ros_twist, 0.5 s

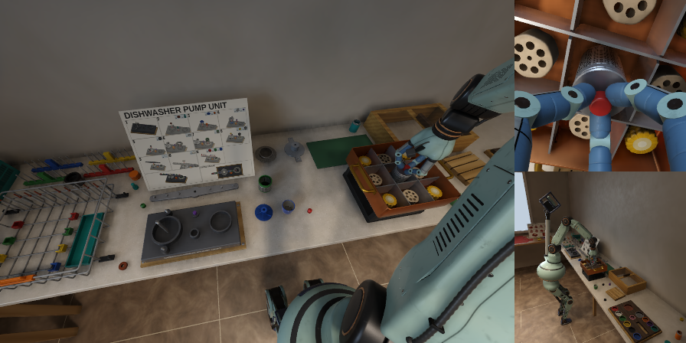R 323 -331 174, 0 1 -100, 97 -24 0, 11, tips 0 -13 145, 11 7 145, -12 7 145. Base. Head -10 55. Camera 44 197 674, 57 -10 -82, -17 -98 0

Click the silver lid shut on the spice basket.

twist: {linear: {x: 0.000, y: -0.001, z: -0.027}, angular: {x: 0.00, y: 0.00, z: 0.00}}
gripper: {position: 0.014}
thumb: {thumb_x: 0.000, thumb_y: 0.000, thumb_z: 0.000}
index: {index_x: 0.000, index_y: 0.000, index_z: 0.000}
middle: {middle_x: 0.000, middle_y: 0.000, middle_z: 0.000}
cmd_vel: {linear: {x: 0.000, y: 0.000}, angular: {z: 0.000}}
head: {pan: 0.00, tilt: 0.00}
